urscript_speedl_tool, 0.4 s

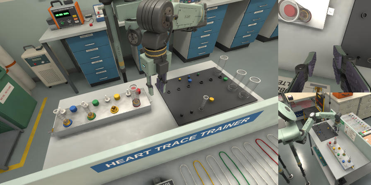R 26 339 346, -1 100 0, 88 1 47, 32. Base. Camera 521, -8 71 70, 99 11 0

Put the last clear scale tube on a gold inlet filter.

speedl(in_tool([-0.102, 0.218, 0.041, 0.00, 0.00, 0.00]), a=5)
rq_move(187)
set_base([0.000, 0.000, 0.000])
